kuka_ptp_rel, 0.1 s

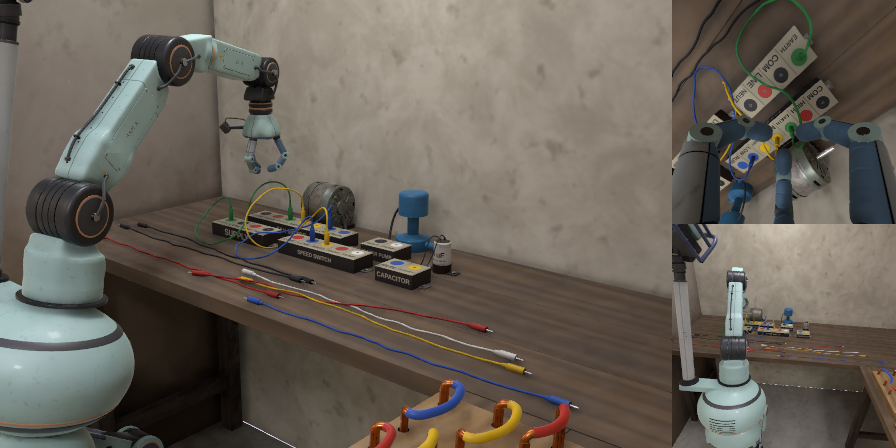R joints -12 28 64 -2 76 -4, 564 118 165, -1 1 -100, 96 28 0, 28, tips 0 -22 132, 20 11 132, -18 10 132. Torso joints 134. Base. Camera -760 -1315 560, 72 64 -26, 66 -75 -1

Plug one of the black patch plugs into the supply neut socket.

PTP_REL {A1 -2.34, A2 -0.97, A3 1.87, A4 -0.36, A5 -1.41, A6 -4.41}
GRIP(19.3)
SET_thumb({thumb_x 0.0, thumb_y 3.4, thumb_z -0.8})
SET_index({index_x -4.8, index_y -3.6, index_z -2.6})
SET_middle({middle_x 4.1, middle_y -2.6, middle_z -2.9})
